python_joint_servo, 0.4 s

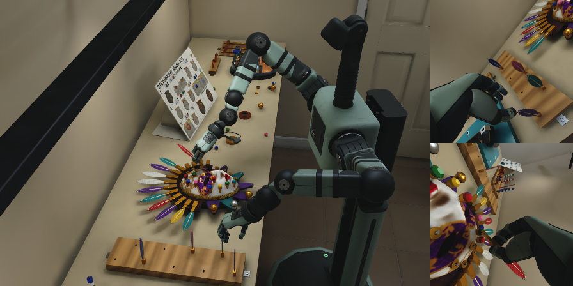R joints 133 19 27 115 1 24 -73, 558 -71 158, 49 -9 -86, 52 83 21, 4, tips 13 29 104, 19 46 105, 6 46 105, -8 36 47. L joints 167 63 13 112 43 -10 -64, 477 367 204, -2 0 -100, -97 26 2, 27, tips 12 -19 104, 18 -59 105, 3 -59 105, -11 -59 102. Torso joints 768. Base. Camera 615 1317 1249, -7 -80 -59, -99 10 -1
right.servo_j([2.315, 0.328, 0.475, 2.002, 0.013, 0.426, -1.274])
right.gripper.move(0.004)
right.move_thumb(0.013, 0.029, 0.104)
right.move_index(0.019, 0.046, 0.105)
right.move_middle(0.006, 0.046, 0.105)
right.move_ring(-0.008, 0.036, 0.047)
left.servo_j([2.909, 1.108, 0.225, 1.951, 0.747, -0.175, -1.122])
left.gripper.move(0.027)
left.move_thumb(0.012, -0.019, 0.104)
left.move_index(0.018, -0.059, 0.105)
left.move_middle(0.003, -0.059, 0.105)
left.move_ring(-0.011, -0.059, 0.102)
torso.move(0.768)
base.move(0.000, 0.000, 0.000)

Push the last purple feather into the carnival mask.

right.servo_j([2.257, 0.459, 0.426, 1.771, 0.078, 0.095, -1.059])
right.gripper.move(0.000)
right.move_thumb(0.015, 0.045, 0.098)
right.move_index(0.018, 0.040, 0.102)
right.move_middle(0.005, 0.036, 0.100)
left.servo_j([2.884, 1.215, 0.142, 1.951, 0.677, -0.085, -1.240])
left.gripper.move(0.028)
left.move_thumb(0.012, -0.020, 0.104)
left.move_middle(0.003, -0.060, 0.105)
left.move_ring(-0.011, -0.058, 0.102)
torso.move(0.767)
